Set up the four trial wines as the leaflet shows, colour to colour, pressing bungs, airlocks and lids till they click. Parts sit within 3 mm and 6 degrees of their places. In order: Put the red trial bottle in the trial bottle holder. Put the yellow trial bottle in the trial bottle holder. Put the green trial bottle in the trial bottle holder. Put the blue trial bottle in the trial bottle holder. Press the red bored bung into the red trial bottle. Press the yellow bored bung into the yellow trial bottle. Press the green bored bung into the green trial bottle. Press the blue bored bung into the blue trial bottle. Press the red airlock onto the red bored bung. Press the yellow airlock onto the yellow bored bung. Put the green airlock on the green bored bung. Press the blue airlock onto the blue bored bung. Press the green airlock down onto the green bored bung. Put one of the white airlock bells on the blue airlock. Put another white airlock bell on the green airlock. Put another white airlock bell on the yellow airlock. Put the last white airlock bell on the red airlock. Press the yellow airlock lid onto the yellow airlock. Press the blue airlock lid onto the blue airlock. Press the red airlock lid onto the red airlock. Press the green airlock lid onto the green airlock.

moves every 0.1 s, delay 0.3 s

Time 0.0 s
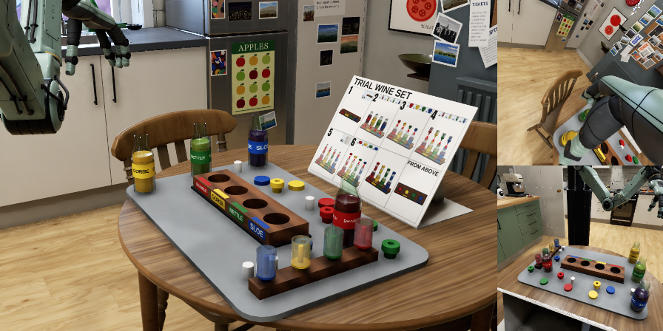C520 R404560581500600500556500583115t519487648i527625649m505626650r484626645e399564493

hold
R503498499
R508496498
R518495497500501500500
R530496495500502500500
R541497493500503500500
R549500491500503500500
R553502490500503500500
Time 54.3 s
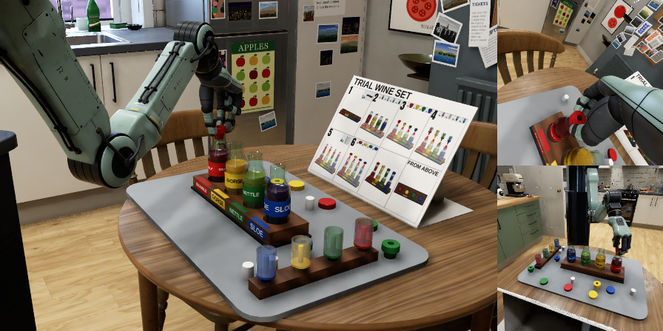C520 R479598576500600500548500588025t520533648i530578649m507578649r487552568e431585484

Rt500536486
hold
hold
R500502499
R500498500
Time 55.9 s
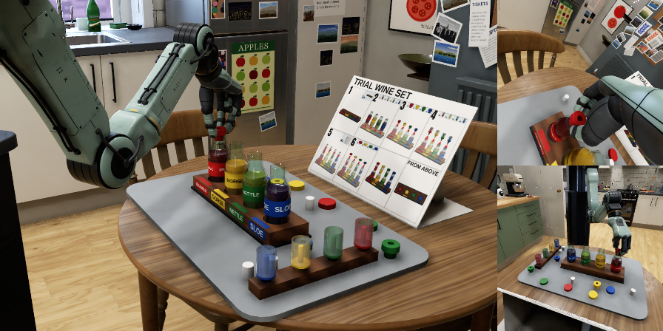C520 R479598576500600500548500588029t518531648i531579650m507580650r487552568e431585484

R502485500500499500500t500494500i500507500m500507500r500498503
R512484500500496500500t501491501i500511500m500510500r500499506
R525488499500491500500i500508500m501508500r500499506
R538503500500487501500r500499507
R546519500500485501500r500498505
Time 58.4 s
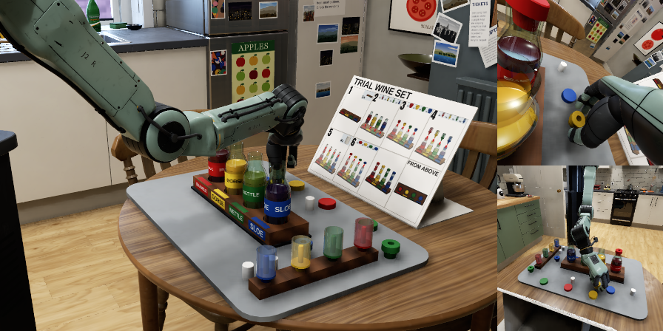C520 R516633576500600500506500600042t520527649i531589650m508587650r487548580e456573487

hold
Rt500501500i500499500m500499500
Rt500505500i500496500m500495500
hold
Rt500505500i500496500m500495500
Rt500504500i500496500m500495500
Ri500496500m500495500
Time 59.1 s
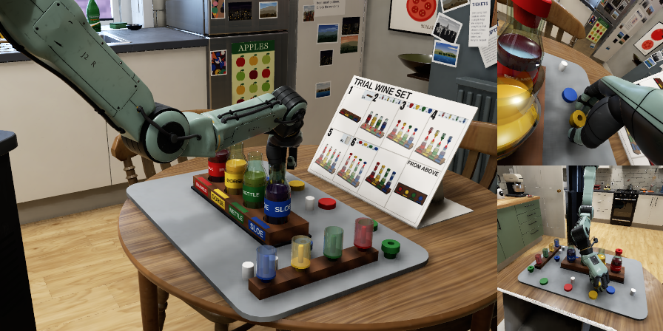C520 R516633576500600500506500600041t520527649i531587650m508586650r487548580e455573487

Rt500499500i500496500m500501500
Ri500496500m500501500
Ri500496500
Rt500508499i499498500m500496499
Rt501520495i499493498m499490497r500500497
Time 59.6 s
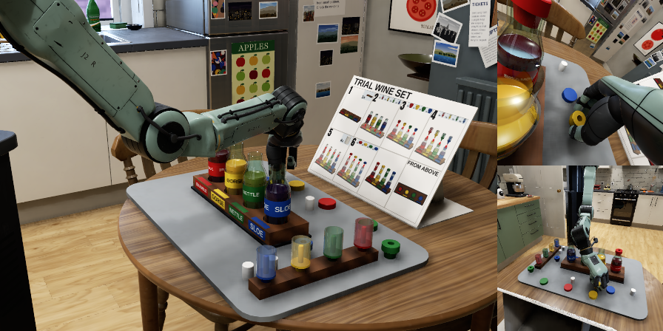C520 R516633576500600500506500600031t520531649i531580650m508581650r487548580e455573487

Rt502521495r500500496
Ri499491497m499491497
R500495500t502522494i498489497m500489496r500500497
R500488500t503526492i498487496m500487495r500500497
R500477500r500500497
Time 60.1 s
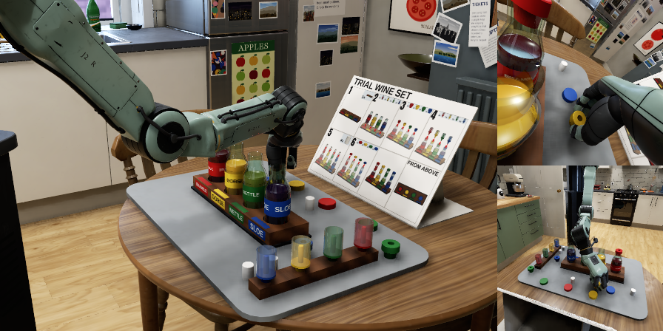C520 R516633576500600500506500600027t519533648i531579650m508580650r487549577e455573487

R499467500t503527491i498486496m500486495r500501497
R497457498499501500500t503529490i498485495m499485494r500501497
R494452496499503500500t503533488i498483494m499483493r500501497
R489451492500506501500t504536486i498481494m499481493r500501497
R484453488500508501500t504538485i497480493m500481492
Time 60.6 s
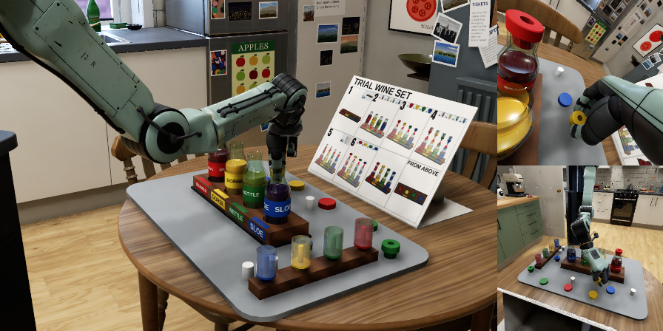C520 R515624576500600501506499600026t520534648i531578650m508579650r487549573e455573487

R477461484499510501500t505538485r500501498
R472469480499513501500r500502498
R469476477499515500500
R467481475499516500500
R468487477499515501500
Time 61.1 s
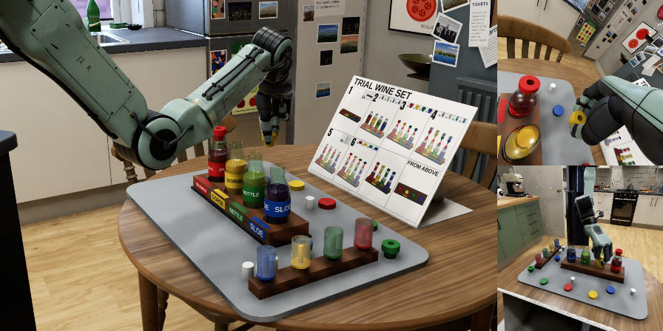C520 R508599570500600501518499598025t519534648i531578649m508579650r487550568e451577485

R472492480499513501500
R482500488499509501500
R493508495
R499508499
Rt504533488i497483495m499483493
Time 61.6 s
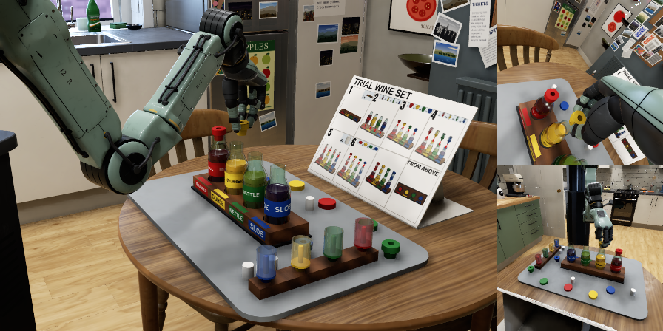C520 R492589558501600501545499589025t519534648i531578649m508579650r487552567e438586478

Rt504527491i498486496m499486495
hold
hold
R500503501
R500508501
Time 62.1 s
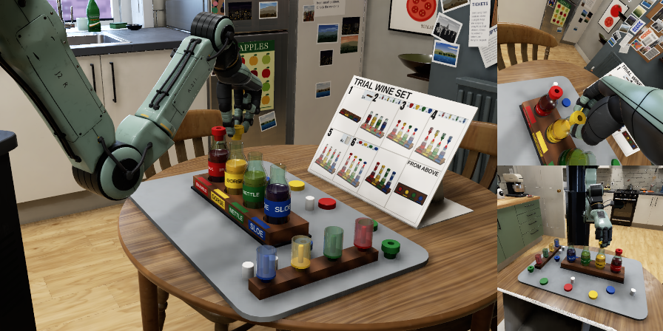C520 R490591557500600500548500588026t519534648i531578650m508579650r487552567e436587476

R499510501
R499509501
R500509500
R500509500
R500510500
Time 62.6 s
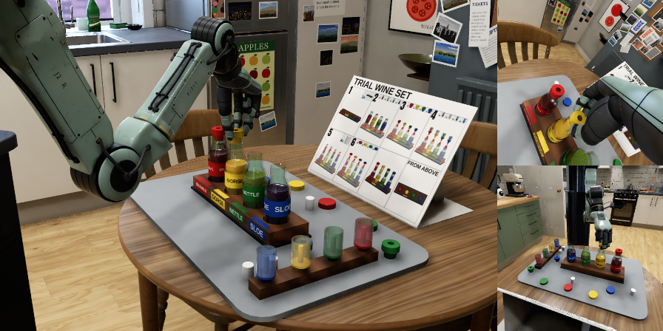C520 R490594557500600500548500588026t520534648i531578650m508579650r487552567e435587475

R500511500
R500509499t503529490i497485495m500485494
Rt503533488i497483494m500484493
Rt504537486i497481494m499482493
Rt504538484i497480493m499481492
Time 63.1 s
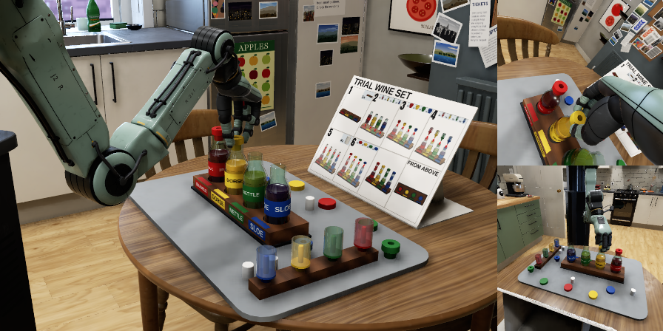C520 R490598557501600501548499588026t520534648i531578650m508579650r487552567e433588473

R499507500
R499503500t504538485
R500499500
R500498500
R500498500t504537486i497481494m500482493
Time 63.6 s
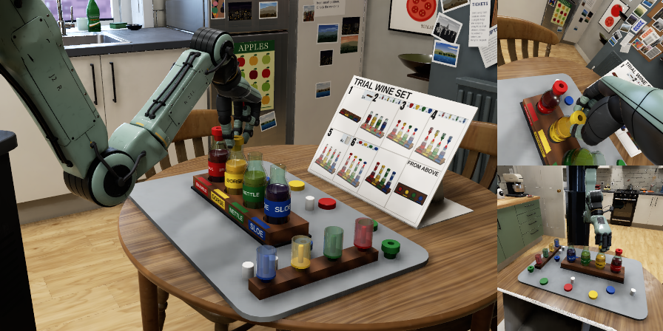C520 R490599557501600501548499588025t520534648i531578649m507578649r487552567e433589473

Rt503530490i498485496m500486495
Rt503529490
Rt503527492i498486496m500487495
R500500500t501512497i499494498m500494498
R500501500t500501500i499500500m500499500
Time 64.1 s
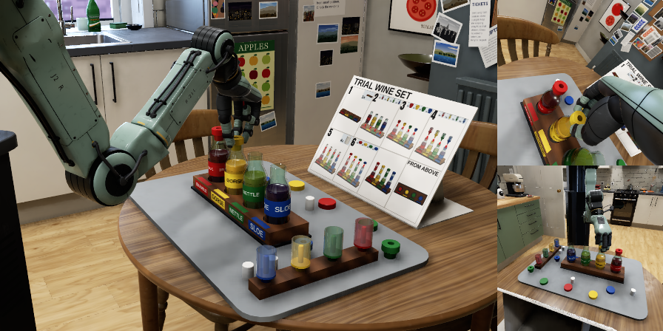C520 R490598557500600500548500588026t520533648i531578650m508579650r487552567e433588474

Rt500500499i500501500m500501500
Rt500500499i500501500
R499497500t500500499i500501500m500501500
R499493500t500499500i500502500m500502500
R500489500t500494500i499506499m500506499r500499502
R501487499t500491500i500509499m500510499r500497507
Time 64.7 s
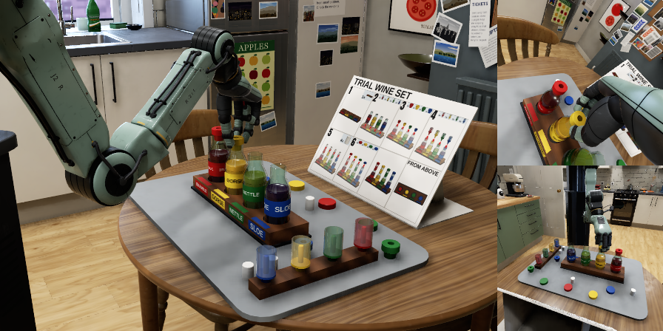C520 R490598557500600500548500588030t519531648i531580650m508580650r487552567e433588474

R512487497t500491501i500509500m500510500r500497509
R527490494t500495501m500505501r500497508
R541497491r500499506
R550504488m500499500
R551508483t500501500
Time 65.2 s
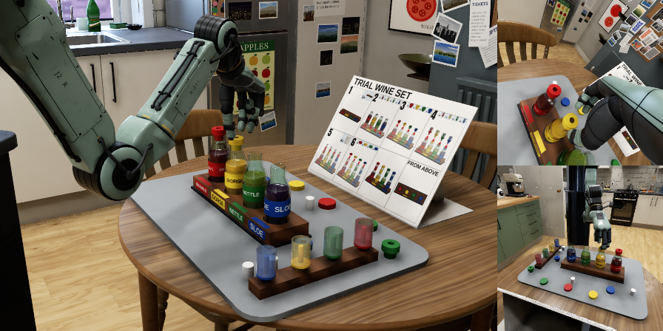C520 R493592557500600500548499588050t519522649i531589650m508591650r487549574e436587476

R549509478r500500501
R546509473
R544509468
R541509465
R538509462
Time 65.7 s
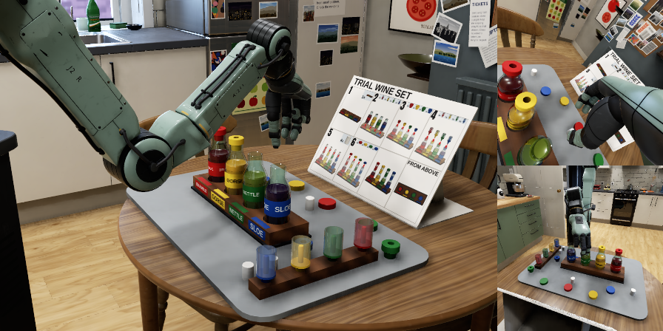C520 R520595547500600500547500588050t519521649i531591650m508591650r487548579e449582475

R536509460
R534509459
R534510458
R534510458
R534511459
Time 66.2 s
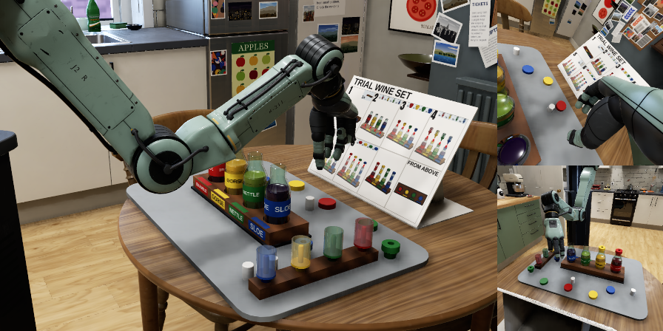C520 R541600527500600500547500588050t519521649i531591650m508591650r487548579e459579467

R533513459
R531519461
R529524463
R522531472
R514534483
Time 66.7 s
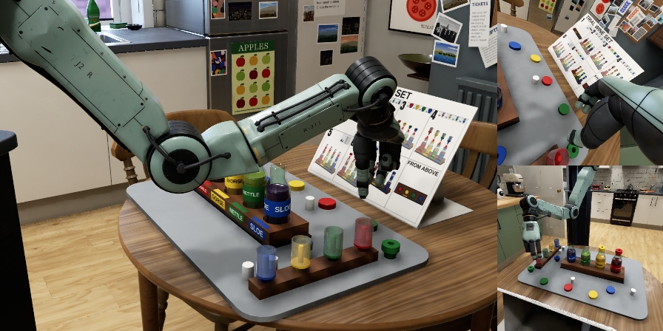C520 R561608502500600500547500588050t519522649i531591650m508591650r487548579e471574456

R507529492
R502519498
R499509500
hold
R500500501
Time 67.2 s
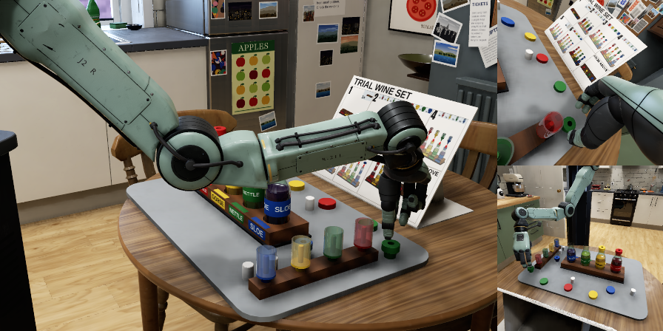C520 R569623493500600500548500588050t519522649i531591650m508591650r487548579e474571452

hold
Rt500502500i500499500m500499500
R500505500
R499511500t501509498i500496499m500496499r500500499
R499516500t500502500i500498500m500498500r500500501
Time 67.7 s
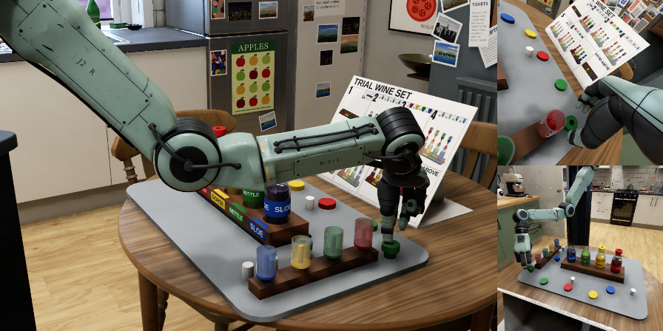C520 R569624493500600500548500588050t519522649i531590650m508591650r487548579e474572452

R500517501t500505499i500498500m500498500r500501500
R500514501t500497501i500500501m500500501r500500501
R500509500t500498500
R499505500
hold
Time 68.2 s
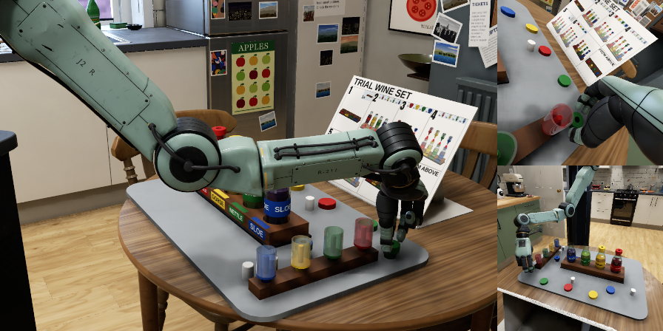C520 R569632493500600500548500588041t520527648i531588650m508588650r487549580e474572452

R500500500
hold
Rt500501500i500498499m500498499
Rt500504500i500494499m500495499
Rt500505500i500495500m500495500
Rm500496500
Rt500504500i500496500m500496500
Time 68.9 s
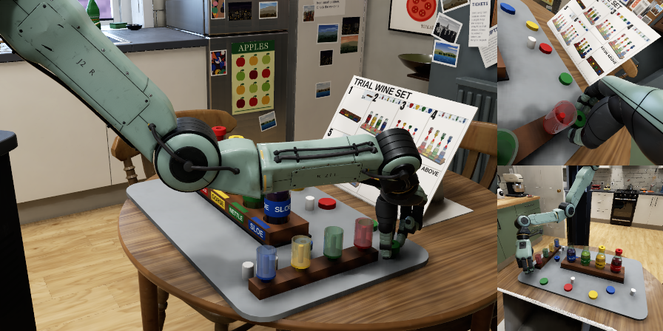C520 R569633493500600500548500588043t519525649i531586650m508587650r487548580e473572452

Rt500503500i500495500m500495500
Rt500504500i500495500
Rt500499500i500501500m500499500
Rt501512497i499495498m500496498r500500498
Rt502527492i498488496m500489495r500500496
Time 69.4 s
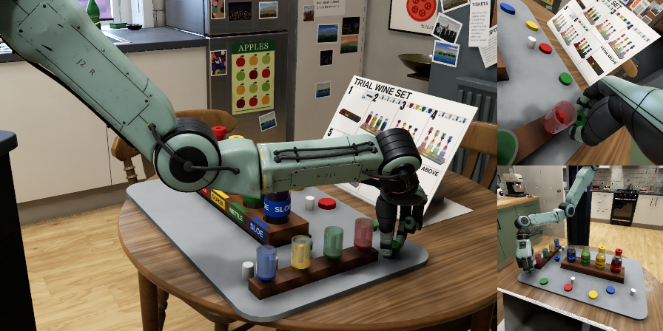C520 R569633493500600500548500588031t520530649i531580650m508580650r487548580e473572452

Rt504540485i498480494m499482492
Rr500500496
Ri497479494m499482493r500500497
Rm500481492r500500497
Rr500500497
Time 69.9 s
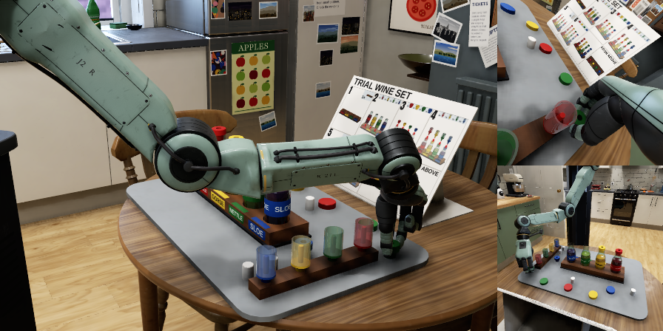C520 R569633493500600500548500588026t520534648i531579650m507579649r487548576e473572452

hold
R500498500i497480493r500501497
R500493500e500493500
R500487500r500501497e500486500
R500482500e500481500
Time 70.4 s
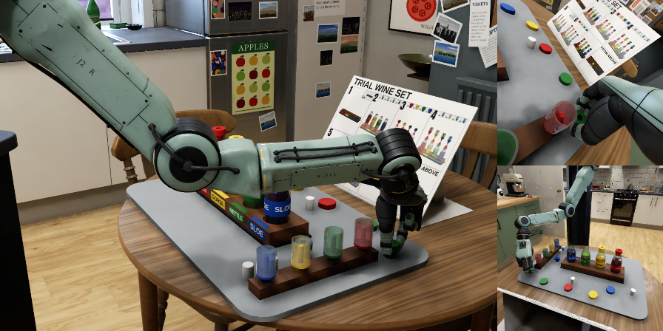C520 R569633493500600500548500588025t521534648i531579650m507578649r487548572e473572452

R499479500t502536486r500501498e500480500
R499474500e500479500
R500473500e500478500
R500477500r500502499e501478500
R500478500e501479500
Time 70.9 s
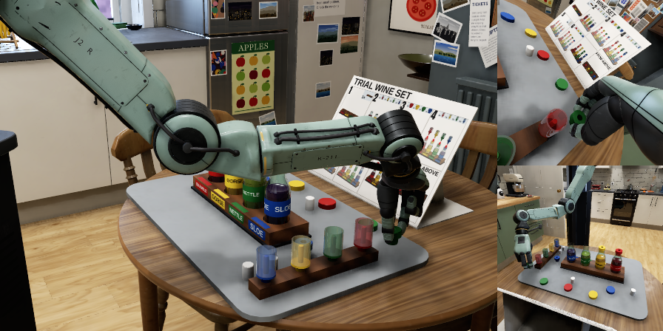C520 R569624493500600500548500588025t520534648i531579650m507578649r487550568e473565452

R500480500e500480500
R500479500e500480500
R499481500e500479500
R500480500e500478500
R500480500e500479500
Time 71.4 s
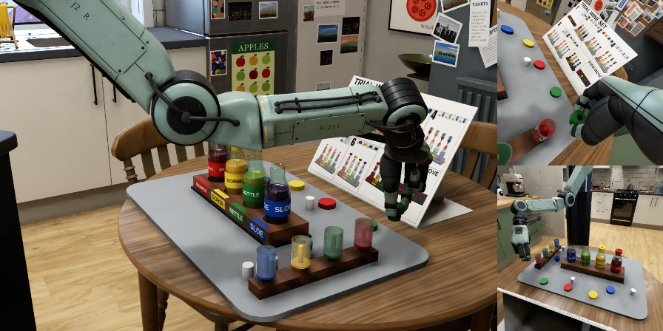C520 R569611493500600500548500588025t520534648i531578650m507578649r487552567e473553452

R500478500e500479500
R499477500e500479500
R499478500e500478500
R500478500e501478500
R500479500e501478500
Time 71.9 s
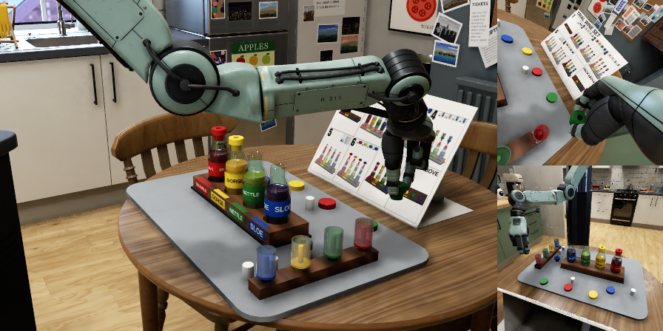C520 R569598493500600500548500588025t520534648i531578650m507578649r487552567e473539452

R500479500e501478500
R500480500e500478500
R500482500e501479500
R500486500e501481500
R500492500e500488500
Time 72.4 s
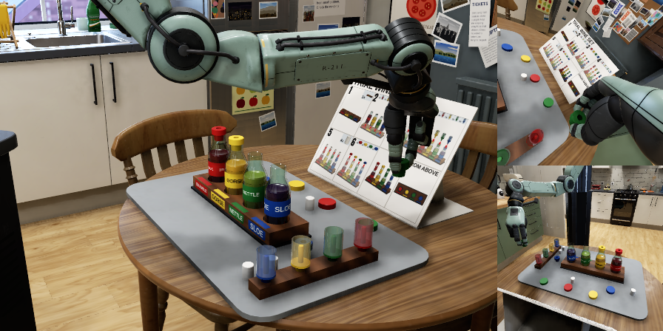C520 R569587493500600500548500588025t520534648i531578650m507578649r487552567e473527452

hold
hold
hold
Rt501536486i497480493m500482493
hold
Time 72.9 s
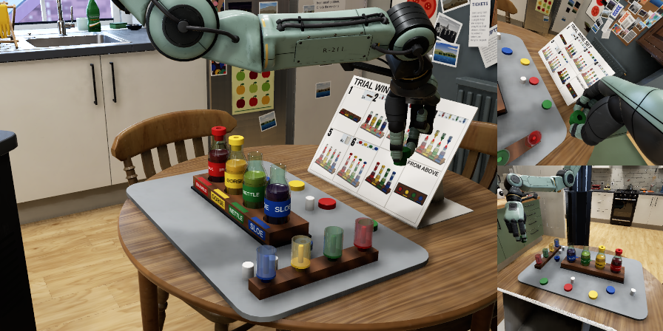C520 R569583493500600500548500588025t520534648i531578650m507578649r487552567e473522452

R498498501
R494496504500501500500
R487495509
R476497516500502500500
R466499521500504500500
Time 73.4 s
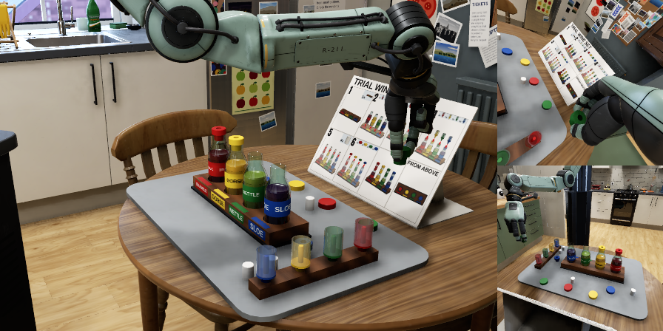C520 R568583494500600500548500588025t519534648i531578650m507579650r487552567e473522452

R459501526500505501500
R455503529500505501500
R454505531500505500500
R454505530500505500500
R454505530500505501500
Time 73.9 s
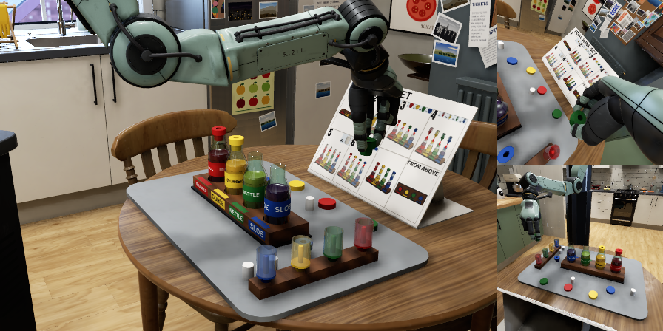C520 R552582505500600500554500584025t519534648i531578650m507579650r487552567e459532455

R454505530500504501500
R454506530500504500500
R455506530500505500500
R455506530500505500500
R456506529500505501500
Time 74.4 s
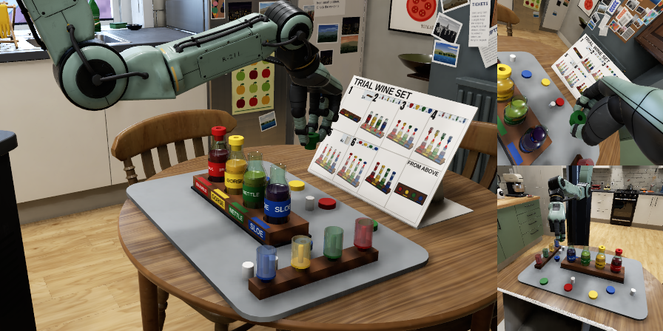C520 R524585523500600500562500578025t519534648i531578650m507579650r487552567e433542457

R461506526501504501500
R470507519501503500500t504535486i497479492
R484510510
R495510503
R500506501
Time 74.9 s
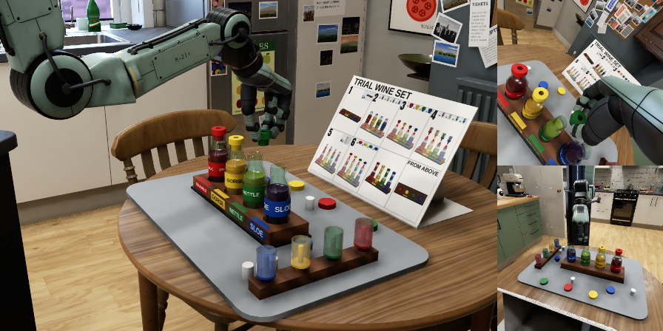C520 R502589537501600500569500573025t519534648i531578650m507579650r487552567e421545455

hold
hold
hold
R499503499
R500508499
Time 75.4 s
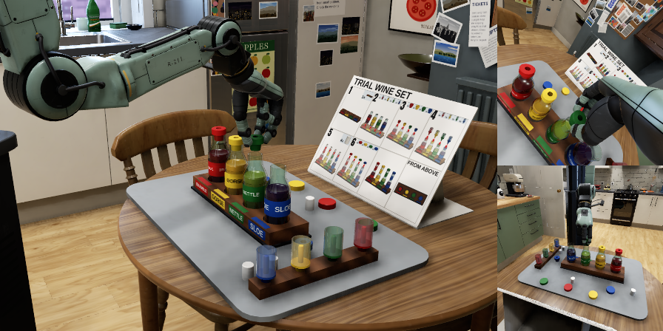C520 R501592538500600500569500573025t519534648i532577650m507579650r487552567e420545455

R500510499
R500509500
R499509500
R499510500
R500511500t505536486m500481492
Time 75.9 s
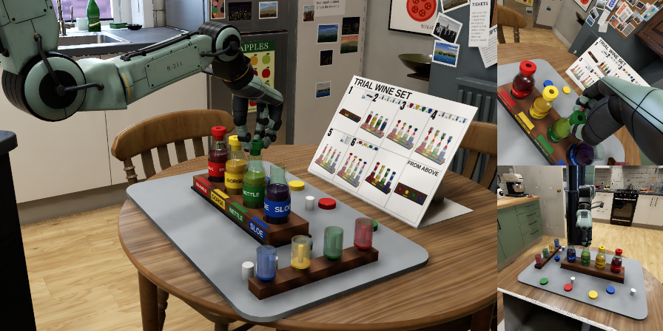C520 R501595538500600500569500573025t519534648i532577650m507579650r487552567e420545455

R500510500
R499508499
hold
hold
R499502499
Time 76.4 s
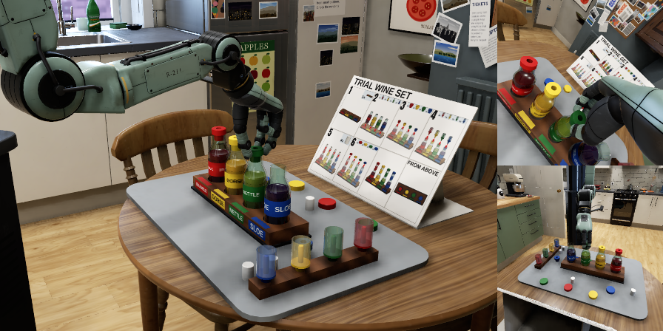C520 R501598538501600501569499573025t519534648i532577649m508578649r487552567e420545454

R499498499
R500497500
hold
hold
hold
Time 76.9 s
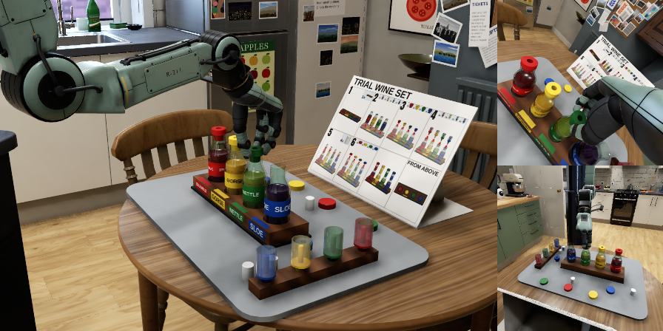C520 R501598538500600500569500573025t519534648i532577649m508578649r487552567e420545454

R500499500t502519495i497490497m500491497
R500500500t499500500i500499500m500499500
Rt500499500i500501500m500501500
hold
R500496500t500500499i500501500m500501500
R500492500m500501500
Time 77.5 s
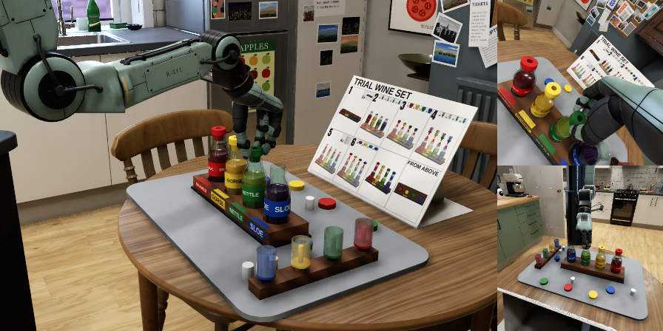C520 R501598538500600500569500573029t519531649i532579650m507579650r487552567e420545454

R500489500t500496500i500505500m500505500r500500501
R500487498t500492500i499510500m500509500r500498505
R504482492t500490501i499511500m500510500r500498506
R509480484500501501500t500494500i499507500m501506500r500499506
R516487472500502501500r500499507
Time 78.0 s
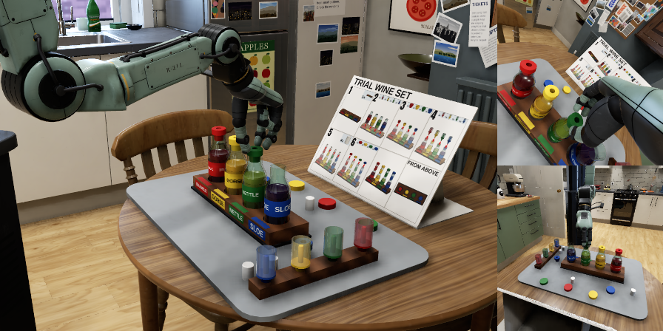C520 R501594537500600500569500573038t519527648i532584650m508585650r487552568e420545454

R522497461499502500500r500499506
R524506456499503500500r500498505
R525510457500503500500
R524515458500502500500
R523520460499502500500
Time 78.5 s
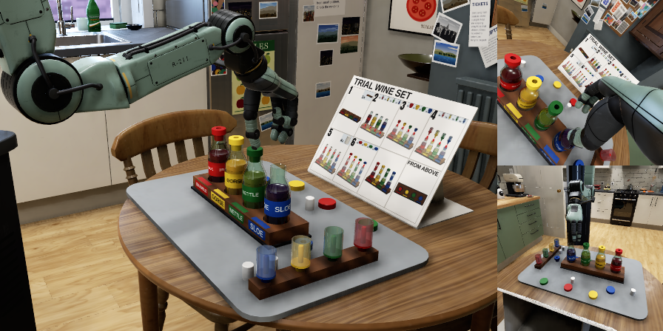C520 R509588523500600500571500571050t519522648i531591650m508591650r487549578e420545452

R520528464499503500500
R518534469
R514540475
R510544482499501499500
R505542490
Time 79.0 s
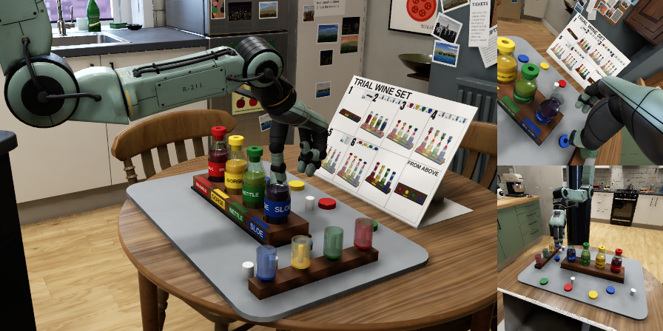C520 R521600502499600500574501567050t519522648i531591650m508591650r487548580e421545448

R502536496500501499500
R500525498
R499515500
R499507501
hold
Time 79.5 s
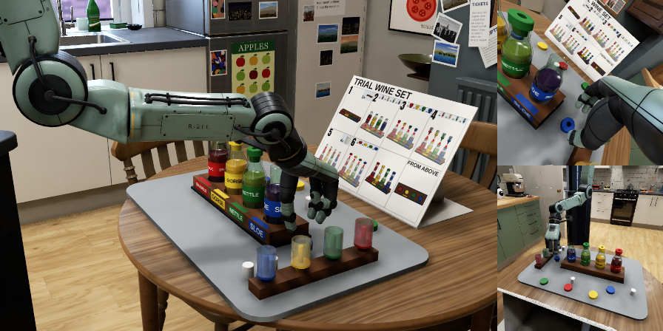C520 R525622495499600500575500566050t519522648i531591650m508591650r487548580e425545448

R500500500
hold
R500501500t500501500i500499500m500498500
R500506500t500502500m500499500
R500511500t501511499i499495500m500494499r500501498
R500515500t500502500i500498500m500498500r500501500
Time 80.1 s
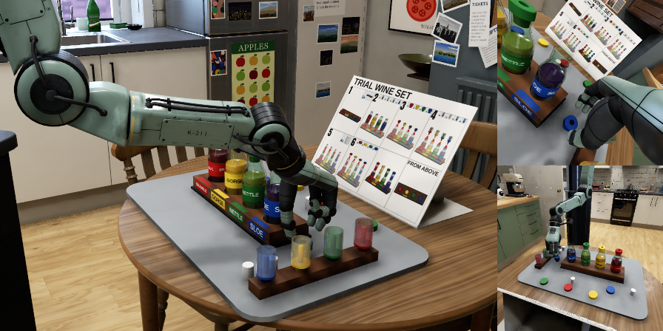C520 R525624495500600500575500566050t519522648i531591650m508591650r487548580e426545448

R499517500t500506499i500496499m500496499r500500499
R500513500t499496501i501500500m500501500r500500501
R500508500i500501500
R500504500i500501501r500500501
Rt500499500
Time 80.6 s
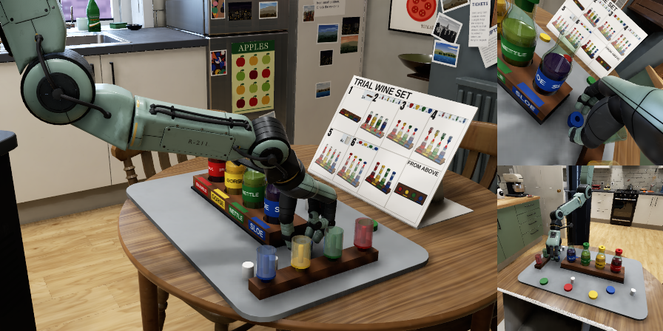C520 R525631495499600500575500566040t520528648i531587649m508586649r487549579e428544449

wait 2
Rt500504500i500496500m500497501
Rt500505500i500494500m500496501
Ri500494500m500495500
Rt500504500i500494500m500494500
Rt500504500i500494500m500494500
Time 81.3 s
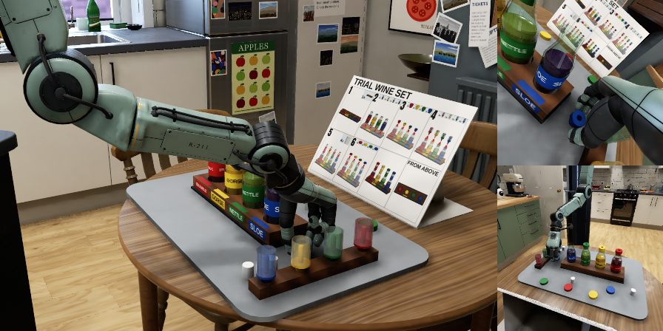C520 R525633495500600500575500566043t519525649i531587650m508587650r487549580e429544449

Ri500494500m500495500
Rt501500500i500498500m500499500
Rt501515496i499493497m499493497r500500498
Rt503530490i498486495m499487494r500500496
Rt504540485i497481493m499482492
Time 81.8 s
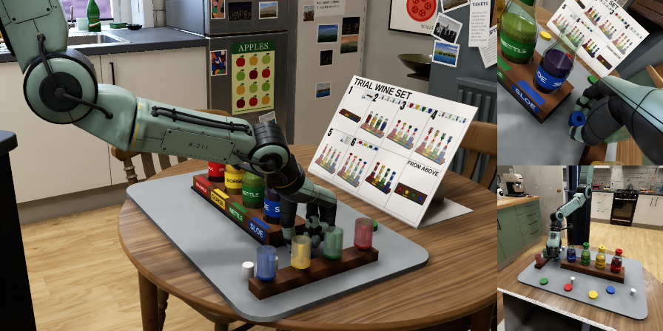C520 R525633495500600500575500566030t519530649i531578651m508580650r487549580e429544449

R500497500i497481493r500500496
R500491500i497480493m499481492r500500497
R500480500r500500497
R499468501r500501497
R499458503
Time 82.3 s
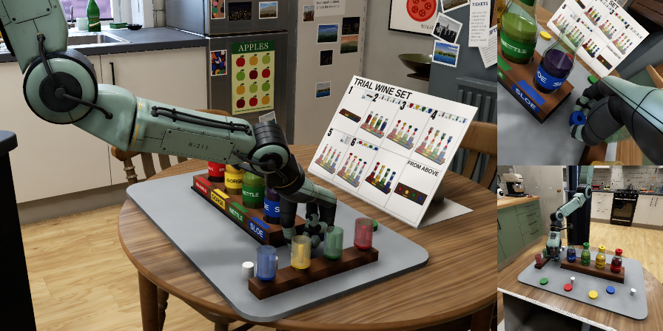C520 R525632495500600500575500566025t519533648i531577650m508578649r487549575e428544449

R497451505i496480493r500501497
R495448510500501500500
R491449517500502501500t505538485r500501497
R487455526500503501500
R483463534500504501500
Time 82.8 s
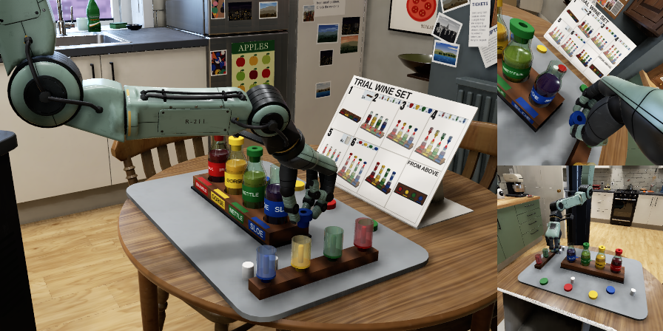C520 R524614496500600500575500566025t519533648i532577650m507578649r487550571e423545448

R480473538500504501500r500501499
R481480537500503500500
R486491528500502500500
R493503514
R498508504
